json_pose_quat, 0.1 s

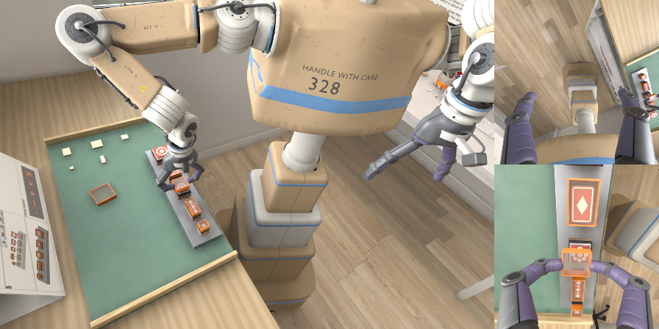R 141 -395 73, 0 0 -100, -43 90 0, 34, tips 0 -26 130, 0 24 130. L 345 37 386, 0 0 -100, 0 -100 0, 126, tips 0 75 146, 0 -74 147. Base. Camera 670 -359 767, -66 17 -74, 10 98 15
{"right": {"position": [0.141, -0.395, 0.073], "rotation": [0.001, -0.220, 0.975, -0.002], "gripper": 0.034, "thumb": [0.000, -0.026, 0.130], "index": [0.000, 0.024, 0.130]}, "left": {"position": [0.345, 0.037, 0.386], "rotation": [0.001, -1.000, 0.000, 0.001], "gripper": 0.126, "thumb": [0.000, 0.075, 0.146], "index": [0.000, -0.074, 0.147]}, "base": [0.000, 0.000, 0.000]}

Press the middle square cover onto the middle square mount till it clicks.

{"right": {"position": [0.133, -0.392, 0.070], "rotation": [-0.001, -0.220, 0.975, 0.001], "gripper": 0.019, "thumb": [0.000, -0.010, 0.123], "index": [0.000, -0.001, 0.117]}}
